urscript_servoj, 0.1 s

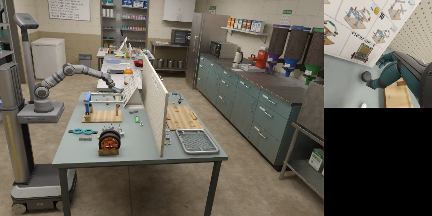R joints -17 45 2 66 -38 48 67, 646 117 79, 1 0 -100, 88 -48 1, 50, tips 13 8 104, 18 70 105, 3 70 105. Torso joints 523. Base. Camera 633 -1858 831, 19 90 -38, 98 -18 8
servoj([-0.2915, 0.7833, 0.0331, 1.1539, -0.6672, 0.8357, 1.1735])
rq_move(98)
set_thumb([0.013, 0.008, 0.104])
set_index([0.018, 0.070, 0.105])
set_middle([0.003, 0.070, 0.105])
set_torso([0.523])
set_base([0.000, 0.000, 0.0000])

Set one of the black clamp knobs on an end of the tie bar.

servoj([-0.2462, 0.7889, 0.0531, 1.2246, -0.6736, 0.7118, 1.1001])
rq_move(97)
